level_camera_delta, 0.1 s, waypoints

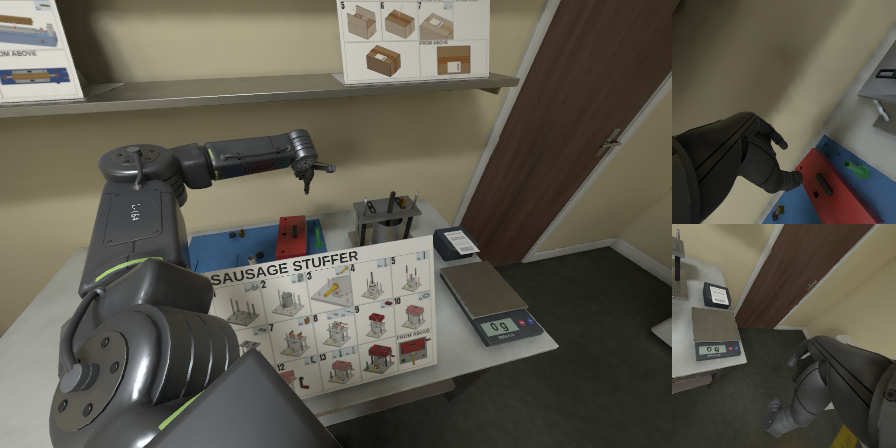R 490 269 76, -2 100 -1, 65 2 76, 29, tips 13 10 91, 13 68 91, 6 36 62, -8 34 55, -18 33 50. L -94 385 630, -13 99 9, -2 9 -100, 21, tips 13 -16 105, 13 -63 105, 6 -36 62, -8 -34 56, -18 -33 50. Base. Head 40 40. Camera 699, -1 65 76, 100 1 0

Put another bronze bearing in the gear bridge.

R489493496500500499501t499500500i500500500m500500500r500500498l500500500 L490497496500500499501t500500500i500500500m500500499l500500500 B427552473 E500500
